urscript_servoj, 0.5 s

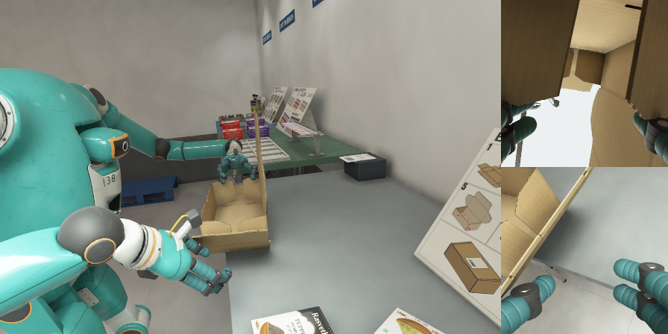R joints -9 60 6 131 -108 49 -83, 374 -276 880, 56 52 -65, 43 -85 -31, 47, tips 0 -33 145, 12 32 147, -12 31 147. L joints 38 42 -20 75 -56 79 9, 473 145 897, -6 -97 -21, 99 -4 -10, 80, tips 0 49 145, 12 -48 147, -12 -48 147. Torso joints 471. Base. Camera 402 -735 1197, 12 95 -29, 98 -16 -9
servoj([-0.1550, 1.0410, 0.1075, 2.2935, -1.8847, 0.8559, -1.4527]) # right
rq_move(160) # right
set_thumb([0.000, -0.033, 0.145]) # right
set_index([0.012, 0.032, 0.147]) # right
set_middle([-0.012, 0.031, 0.147]) # right
servoj([0.6588, 0.7400, -0.3407, 1.3144, -0.9697, 1.3842, 0.1571]) # left
rq_move(94) # left
set_thumb([0.000, 0.049, 0.145]) # left
set_index([0.012, -0.048, 0.147]) # left
set_middle([-0.012, -0.048, 0.147]) # left
set_torso([0.471])
set_base([0.000, 0.000, 0.0000])

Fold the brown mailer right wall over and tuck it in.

servoj([0.2398, 1.1350, -0.0412, 2.3418, -1.8227, 1.1364, -1.0292]) # right
rq_move(157) # right
set_thumb([0.000, -0.034, 0.146]) # right
set_middle([-0.012, 0.032, 0.147]) # right
servoj([0.6599, 0.7368, -0.3461, 1.3021, -0.9720, 1.3880, 0.1611]) # left
set_thumb([0.000, 0.050, 0.146]) # left
set_index([0.012, -0.046, 0.146]) # left
